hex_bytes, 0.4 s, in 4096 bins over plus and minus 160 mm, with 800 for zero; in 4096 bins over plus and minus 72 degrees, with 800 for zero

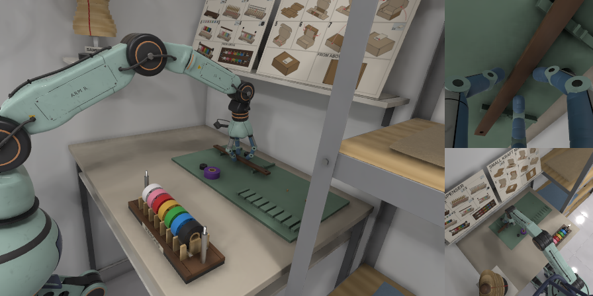R 101 408 950, 11 99 10, 76 -15 64, 43, tips 0 -29 147, 25 15 147, -26 15 147. Base. Camera 450, 3 37 93, 100 -8 0

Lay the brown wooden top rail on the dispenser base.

8018177C785B7F67FFB0680080080080080080080D7FF7FA800800800
